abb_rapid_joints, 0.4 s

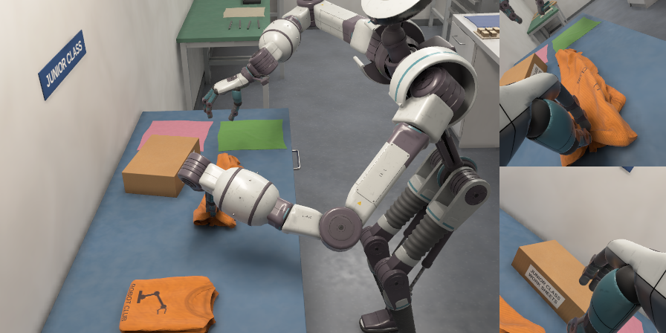R joints 130 74 -114 133 -146 59 -101, 659 -290 1017, 26 0 -96, 96 0 26, 60, tips 21 18 153, 30 98 154, 6 98 155. L joints 70 28 -38 86 81 -92 -62, 728 97 858, 0 -1 -100, 18 98 -1, 0, tips 23 -52 153, 31 -70 154, 6 -62 154. Torso joints 454. Base. Camera 759 1588 1892, -9 -86 -51, -99 13 -4
T_ROB_R: MoveAbsJ [130.0,73.8,-114.1,132.8,-146.2,59.1,-101.4], vmax, fine, tool0;
T_ROB_R: g_MoveTo 60.0;
T_ROB_R: Set_thumb [21.3,17.7,153.5];
T_ROB_R: Set_index [29.7,98.0,154.4];
T_ROB_R: Set_middle [5.7,98.3,154.5];
T_ROB_L: MoveAbsJ [70.3,27.5,-37.5,85.7,80.8,-91.8,-62.3], vmax, fine, tool0;
T_ROB_L: g_MoveTo 0.0;
T_ROB_L: Set_thumb [22.7,-51.8,153.0];
T_ROB_L: Set_index [30.5,-69.9,153.8];
T_ROB_L: Set_middle [5.7,-61.9,154.2];
Set_torso [454.0];
Set_base [0.0,0.0,0.0];

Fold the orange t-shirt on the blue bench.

T_ROB_R: MoveAbsJ [130.0,73.8,-114.2,132.8,-146.3,59.1,-101.4], vmax, fine, tool0;
T_ROB_R: g_MoveTo 60.5;
T_ROB_R: Set_thumb [21.2,17.8,153.5];
T_ROB_R: Set_index [29.7,98.2,154.4];
T_ROB_R: Set_middle [5.7,98.3,154.6];
T_ROB_L: MoveAbsJ [69.9,28.8,-33.5,91.1,81.5,-89.8,-51.8], vmax, fine, tool0;
T_ROB_L: g_MoveTo 0.1;
T_ROB_L: Set_thumb [24.2,-76.6,142.4];
T_ROB_L: Set_index [29.5,-55.1,147.9];
T_ROB_L: Set_middle [6.5,-53.4,149.7];
Set_base [-0.1,0.0,0.0];
